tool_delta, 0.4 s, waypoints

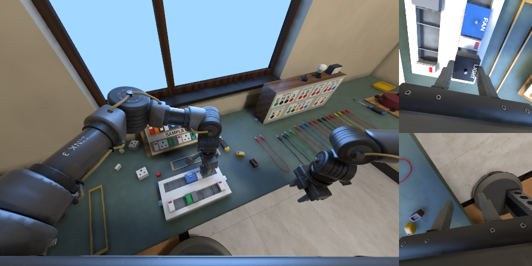R 386 584 212, 0 100 0, 11 0 -99, 50. L 32 612 335, 0 100 0, -37 0 93, 43. Base. Head 0 48. Camera 705, 0 74 67, 100 0 0

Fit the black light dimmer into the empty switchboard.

R500500500500500500500 L501501507500501500490 B500500500 E500500
